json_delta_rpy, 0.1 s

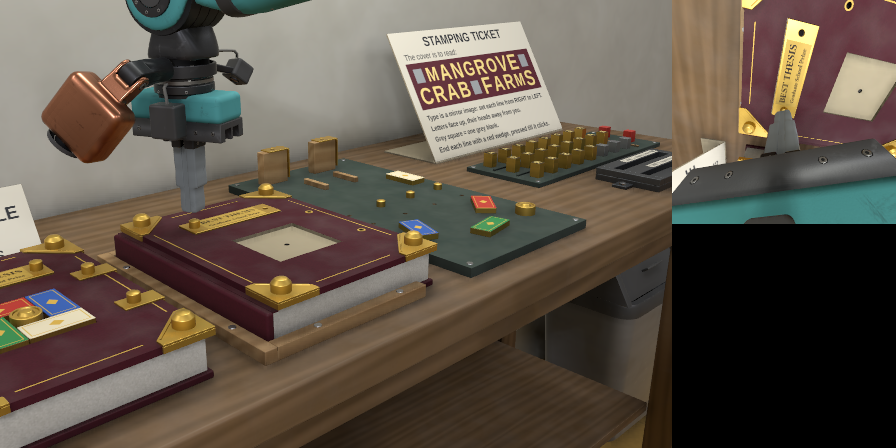R 769 263 68, 0 0 -100, -92 -39 0, 0. Base. Camera 78 704 315, 68 -65 -32, -69 -72 -1

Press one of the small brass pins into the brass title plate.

{"arm": {"position": {"x": 0.5, "y": -0.8, "z": -7.4}}}
